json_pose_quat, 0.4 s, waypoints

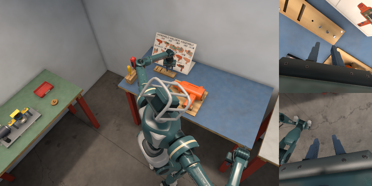R 302 -389 157, 0 0 -100, 52 -85 0, 38. L 431 558 95, -1 0 -100, 77 -64 0, 33. Base. Camera -237 -529 1471, 18 58 -80, 89 -44 -12
{"right": {"position": [0.302, -0.389, 0.157], "rotation": [0.002, -0.962, -0.272, 0.001], "gripper": 0.038}, "left": {"position": [0.431, 0.558, 0.095], "rotation": [0.000, -0.905, -0.424, 0.004], "gripper": 0.033}, "base": [0.000, 0.000, 0.000]}

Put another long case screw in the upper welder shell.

{"right": {"rotation": [-0.002, -0.963, -0.268, 0.001]}, "left": {"position": [0.435, 0.601, 0.076], "rotation": [0.000, -0.756, -0.655, -0.001]}, "base": [0.001, 0.000, 0.000]}
